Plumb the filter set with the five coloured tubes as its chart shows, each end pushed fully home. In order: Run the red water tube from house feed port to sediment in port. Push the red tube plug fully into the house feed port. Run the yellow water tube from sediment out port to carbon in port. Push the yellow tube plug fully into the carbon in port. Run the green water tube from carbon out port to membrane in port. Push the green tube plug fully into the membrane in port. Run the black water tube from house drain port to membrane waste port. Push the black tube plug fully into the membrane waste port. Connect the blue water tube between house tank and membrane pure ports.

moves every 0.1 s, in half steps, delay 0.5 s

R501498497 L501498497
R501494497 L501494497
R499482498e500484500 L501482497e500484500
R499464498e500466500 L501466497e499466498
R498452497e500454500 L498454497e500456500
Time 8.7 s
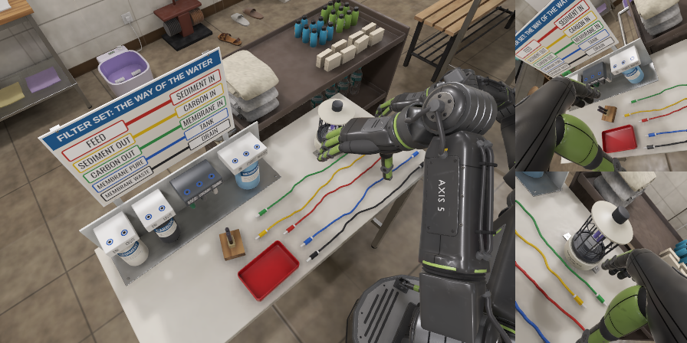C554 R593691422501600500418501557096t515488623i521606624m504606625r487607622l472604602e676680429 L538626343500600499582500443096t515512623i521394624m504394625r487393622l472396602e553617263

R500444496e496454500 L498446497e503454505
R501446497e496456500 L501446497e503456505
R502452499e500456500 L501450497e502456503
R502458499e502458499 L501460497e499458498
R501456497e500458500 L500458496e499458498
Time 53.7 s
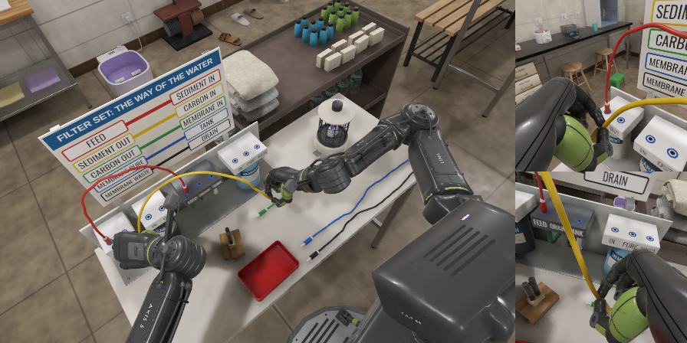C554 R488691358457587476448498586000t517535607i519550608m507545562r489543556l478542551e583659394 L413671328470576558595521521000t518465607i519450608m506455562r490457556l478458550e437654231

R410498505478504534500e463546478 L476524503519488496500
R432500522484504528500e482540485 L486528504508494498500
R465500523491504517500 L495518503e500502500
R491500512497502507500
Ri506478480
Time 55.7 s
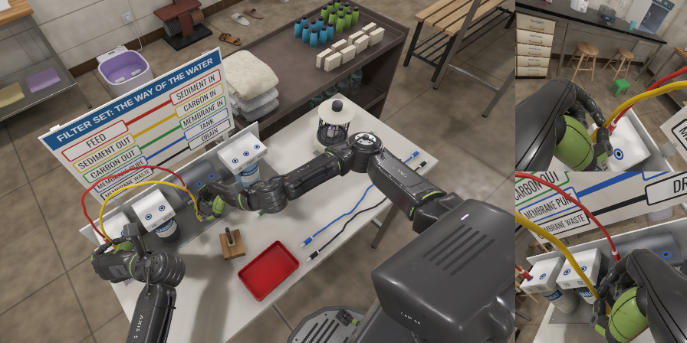C554 R446687350425552460453501588000t517535607i519550608m507545562r490544556l478542551e559674386 L397680328458552574587500550000t518465607i519450608m506455563r490456556l478458551e437663230

L498504539
L500512519
L501510506
hold
hold
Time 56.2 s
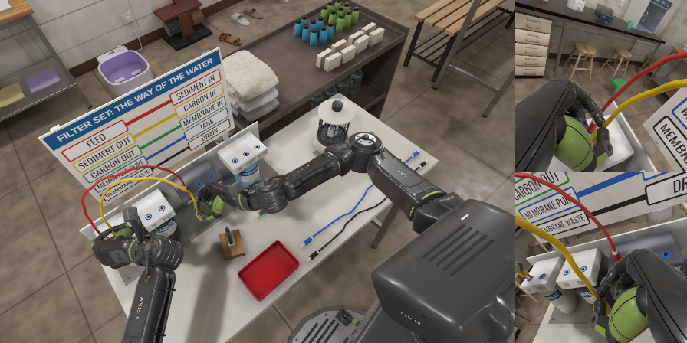C554 R446687350425552460453501588000t517535607i519550608m507545562r490544556l478542551e559674386 L396678339458552574587500549000t518465607i519450608m506455563r490456556l478458551e438663241

hold
hold
hold
hold
L503498498
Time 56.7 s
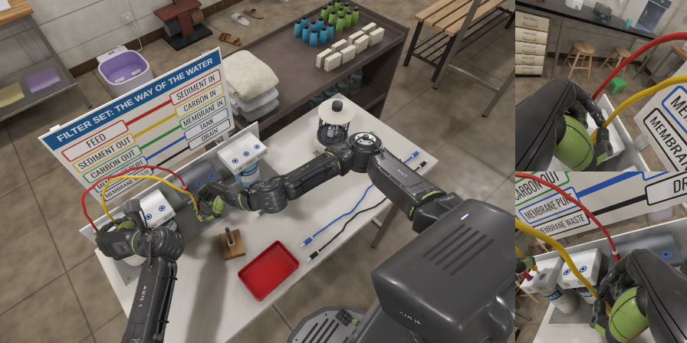C554 R446687350425552460453501588000t517534607i519550609m507545562r490544556l478542551e559674386 L395680342458552574587501550000t518465607i519450608m506455563r490456556l478458551e438664244

L504502500
L504508500
L503510501
L503508501
L502506499
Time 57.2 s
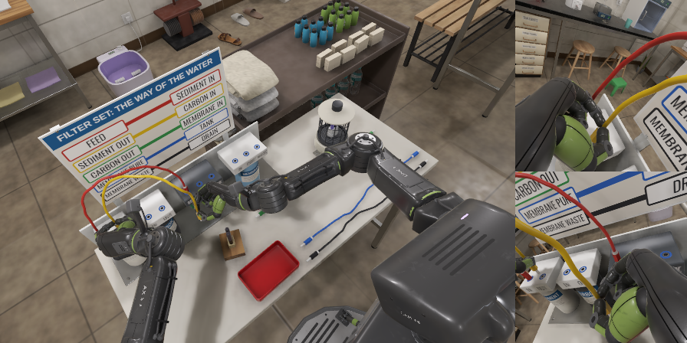C554 R446687350425552460453501588000t517534607i519550609m507545562r490544556l478542551e559674386 L395680342458552574587501549000t518465607i519450608m506455563r490456556l478458551e438664243

L503506498
L503504498
L503500501e499494503
hold
hold
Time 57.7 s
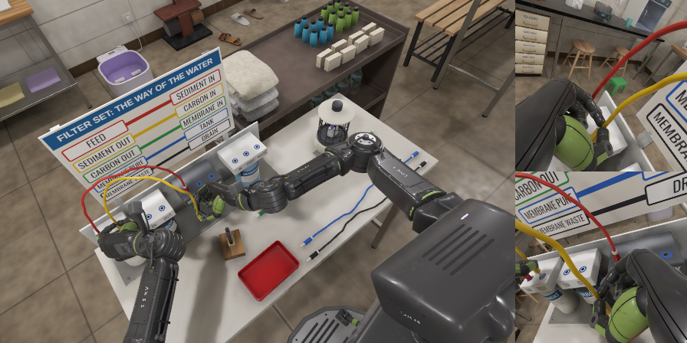C554 R446687350425552460453501588000t517534607i519550609m507545562r490544556l478542551e559674386 L395683342458552574587500549000t518465607i519450608m506455563r490456556l478458551e438666244

hold
hold
L501506497
L501514497
L501524497t501485492
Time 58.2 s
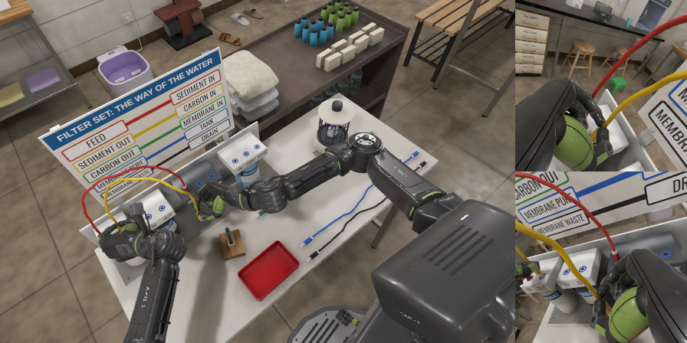C554 R446687350425552460453501588000t517534607i519550609m507545562r490544556l478542551e559674386 L396684342458552574587501550000t518465607i519450608m506455563r490456556l478458551e438665243

L501534497t502482490i504515488
L501538497499500498500t502480488i504517486
L501546497t502478487i504519485
L499552498t503476485i505520483
Ri503487490 L500554500t503474483i506522481
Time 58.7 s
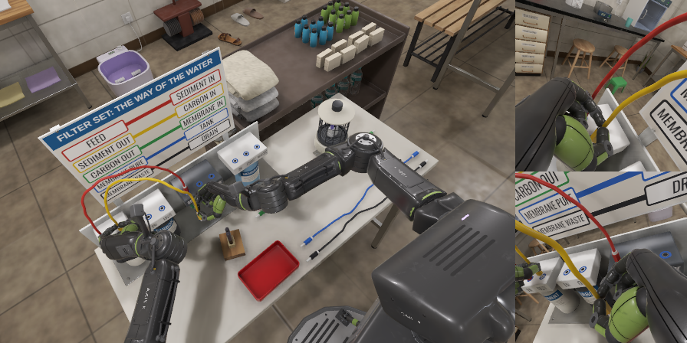C554 R446687350425552460453501588000t517534607i519550609m507545562r490544556l478542551e559674386 L395686342457552574587500549000t518465607i519450608m506455563r490456556l478458551e438666243

hold
L499552498
L499536498
L499518498e499494503
L500502500
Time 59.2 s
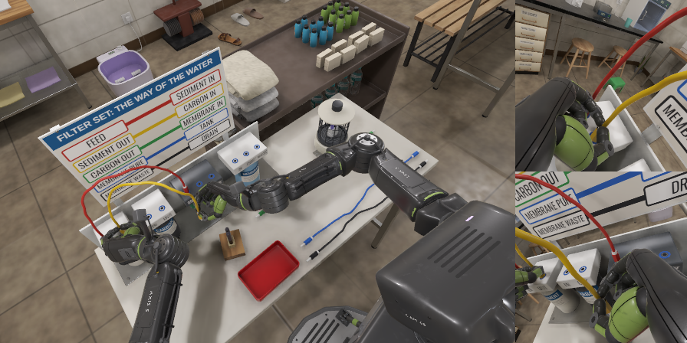C554 R446686350425552460453501588000t517534607i519550609m507545562r490544556l478542551e558674386 L396687342457549576587500549000t518465606i520451607m506455563r490456556l478458551e438669243

L500490500
L502488499
R503496498 L503488498t503476484i505521482
Lt503475483i505521481
Lt504474481i506522479
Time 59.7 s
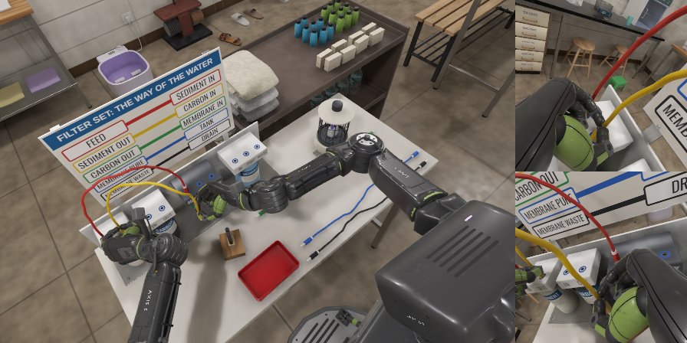C554 R446687350425552460453501588000t517534607i519550609m507545562r490544556l478542551e558674386 L395687342458552574587499549000t518465607i519451608m506455563r490456556l478458551e438667243

hold
hold
L502496499i506522480
L502498499t503480487i504515487m500500502r500501501l500501501
L503498498t501494496i501499496m500502506r500501504l501503503
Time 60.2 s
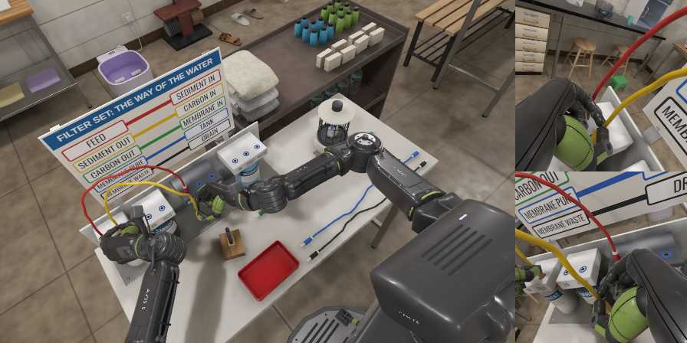C554 R445687350425552460453501588000t517534607i519550609m507545562r490544556l478542551e558674386 L395687341458552574587500549000t518465608i519451608m506455563r490456556l478458551e438667243

R502496499 Lt500504499i499488499m500503508r500502505l501502507
R499490498500504500500 L506496494t500506499i498486499m500501508r500502508l500501505
R495484496501506502500 L507492489t500507500i497487501m500500506l500501503
R487480494501508502500 L512494477t500503500i498490501m500500502r500501503l500500502
R480480493500508500500 L518496468500502500500m500500502r500500501
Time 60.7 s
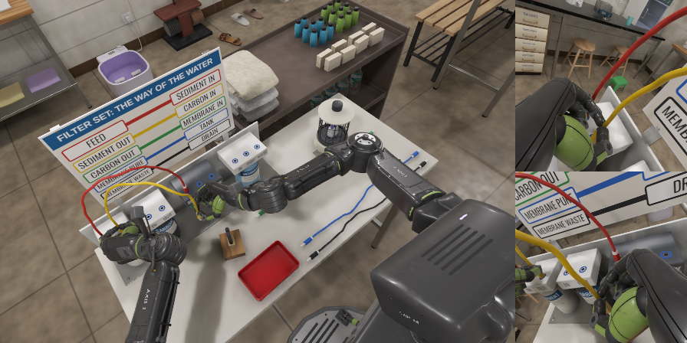C554 R446687350425552460453501588000t517534607i519550609m507545562r490544556l478542551e558674386 L395687342458552574587500549000t517464607i519449608m506455565r490457558l478459552e438667243

R472478491500508500500 L521498457500510500500t500499500i500499500l500500502
R465478493500510500500 L521498450500518500500i500503500e500492426
R460478491500510500500 L514498445500530500500i500504500e505486404
R454476493501510502500 L505498446500542500500
R448478494501512502500 L497498448500546500500i500502500
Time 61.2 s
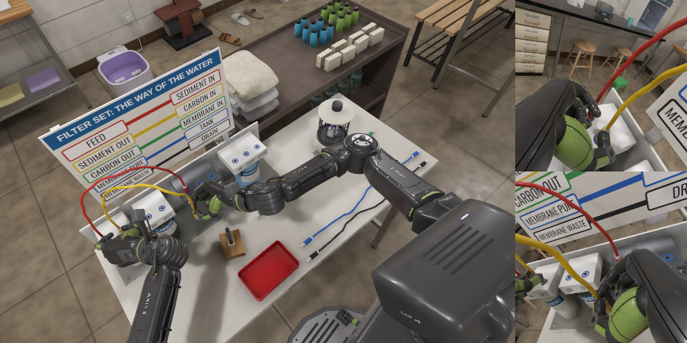C554 R443683349423552464458500591000t517534607i519550609m507545562r490544556l478542551e554673384 L398686337458552574587500549010t517470606i517432608m506457573r490460565l479461558e438667239

R442480497500514500500 L492498451500548500500
R443482502500514500500e444478454 L486498453498548501500
R448484506500514500500t502515492i503486489e453480456 L482498455498546501500
R459488506501512502500t502518490i504484487e464484463 L484494465500538500500
R471492506501510502500t502520488i504482485e473488470 L487494475502530499500
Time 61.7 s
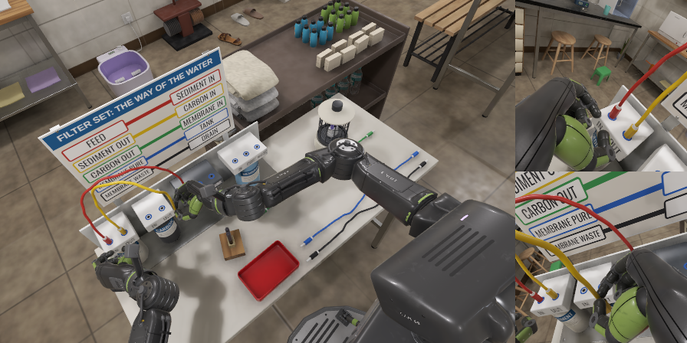C554 R430678347420552471466500594000t517534607i519550609m507545562r490544556l478542551e541670376 L400686324481552583598500522008t517470606i518436608m506457574r490459566l478461560e440664214

R478496506500510500500t502519489e477484474 L488496479500526500500
R481496507498510501500t502515492i503486489m500500499r500500499l500500499e478482476 L486498480500524500500
R483498506501510502500t502514493i503487490e481484476 L485496483501524502500
R484502508501510502500e480484475 L486494485501526502500e499520505
R484502508500510500500m499500501l501500501e482486474 L490496487500528500500
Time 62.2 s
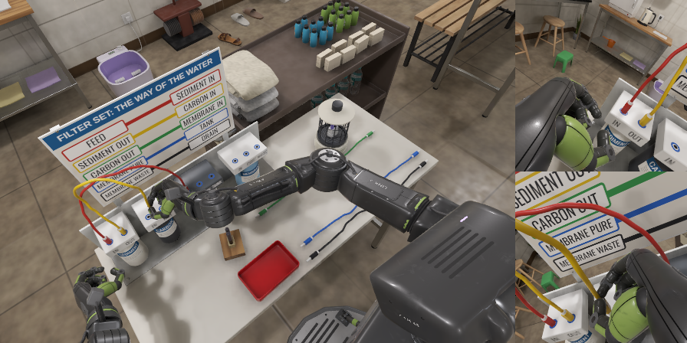C554 R416675348417552481477500597000t517535607i519550609m507545562r490544556l478542551e530665366 L397686314513552584599499485008t517469606i518436608m506457574r490459566l478461560e446659199

R488508507500510500500 L488500488498534501500
R492516507r500500501e487496482 L482496490500540500500
R496518505500504500500e493494488 L483496494500544500500
R500512504 L484496500501544502500
R503506501 L492496502501530502500
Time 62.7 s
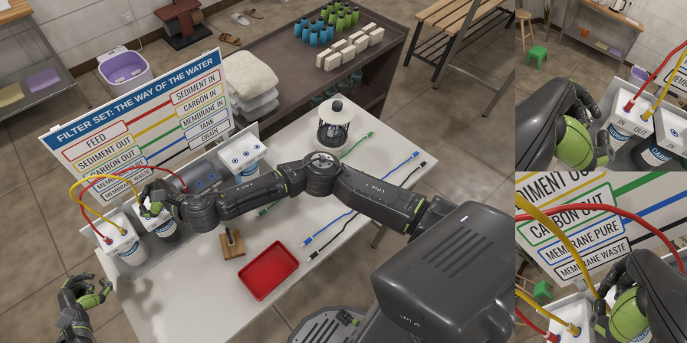C554 R411676351415552488486500599000t517535607i519550609m507545562r490543555l478542550e526661360 L393686309532552579593499463008t517469606i518436608m506457574r490459566l478461560e446661200

hold
hold
R505496497 L505496497500500500500
hold
hold
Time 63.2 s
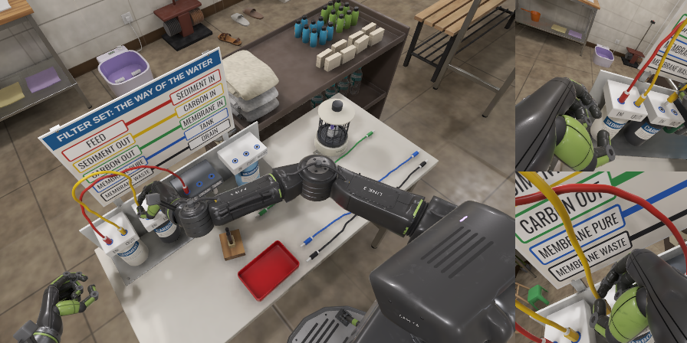C554 R409680352415552492490500599000t517535607i519550609m506545563r490543556l478542551e524660358 L389686307558552563574500433008t517469606i518436608m506457574r490459566l478461560e440666215

hold
hold
hold
R507504500
R510510501
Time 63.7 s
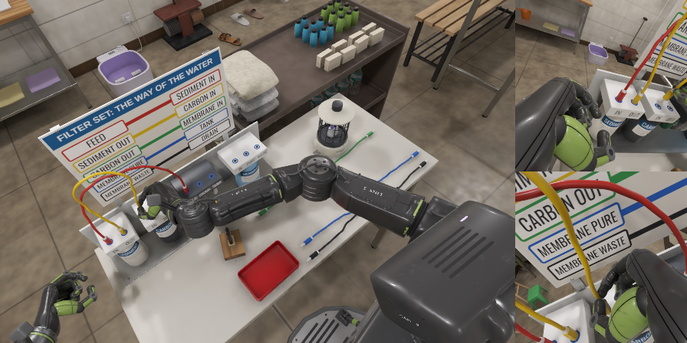C554 R409680352415552492490499599000t517535607i519550609m506545563r490543556l478542551e524660358 L389686307558552563573500432008t517469606i518436608m506457574r490459566l478461560e440666215

R508512502
R505510501
R503508501
R503506501
R504502500
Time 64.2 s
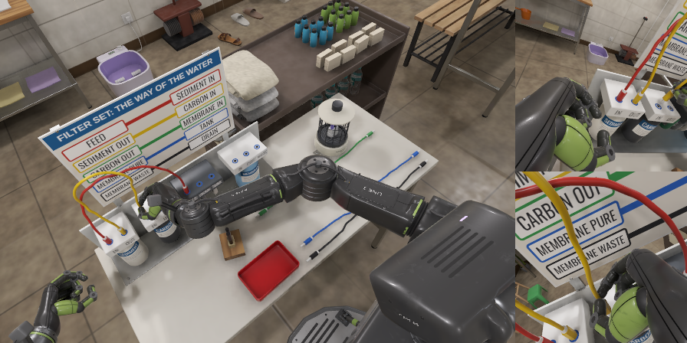C554 R409681352415552491490499599000t517535607i519550609m506545563r490543556l478542551e525661358 L389686307558552563573500432008t517469606i518436608m507457574r490459566l478461560e440666215

R504500500
hold
hold
hold
hold
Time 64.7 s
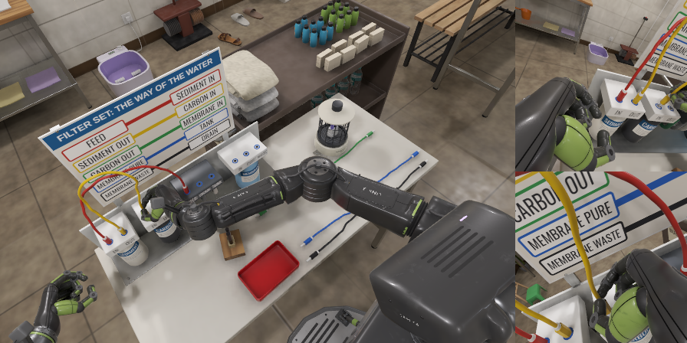C554 R410684352415552492490499599000t517535607i519550609m506545563r490543556l478542551e525663359 L389686307558552563573500432008t517469606i518436608m507457574r490459566l478461560e440666215

hold
R503496498
hold
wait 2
R502504499
R500514500
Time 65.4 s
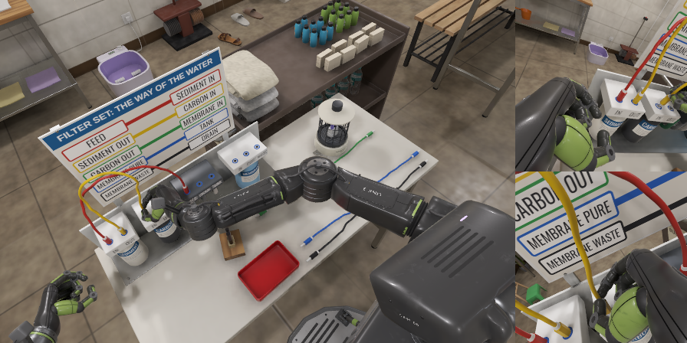C554 R410684352415552492490499599000t517535607i519550609m506545563r490543556l478542551e525663359 L389686307558552563574500432008t517469606i518436608m506457574r490459566l478461560e440666215

R500524500
R502532503t502516491i504485488
R502536503t502518490i504483486
R502546503t503521489i505481485
R501552502t503523487i505479483
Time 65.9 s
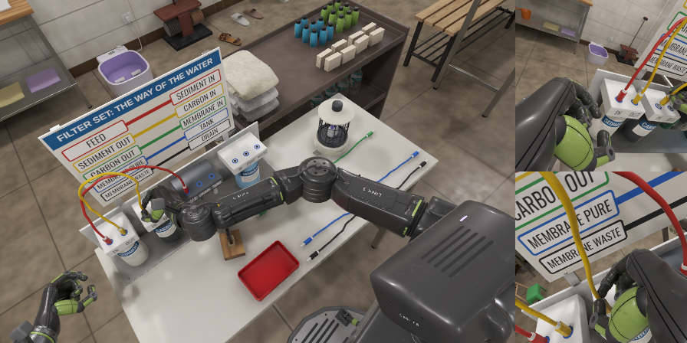C554 R409685352415551491490499599000t517535607i519550609m506545563r490543556l478542551e525664358 L389685307558552563573500432008t517469606i518436608m507457574r490459566l478461560e440666215

R503552501t503524485i505478481e499518494
Rt503525484i506477480
R501550502
R501534502t503525485
R501516502
